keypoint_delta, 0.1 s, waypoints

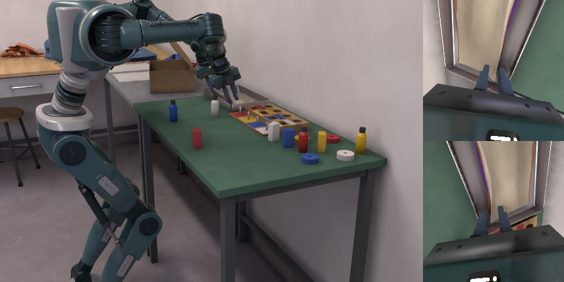R 80 482 1833, 31 94 14, 87 -34 36, 20. L 12 480 2010, 32 94 14, -87 34 -36, 20. Base. Camera 1305, 0 34 94, 100 1 0

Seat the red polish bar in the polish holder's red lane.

R497492499 L497492499495502498503499501 B500499500
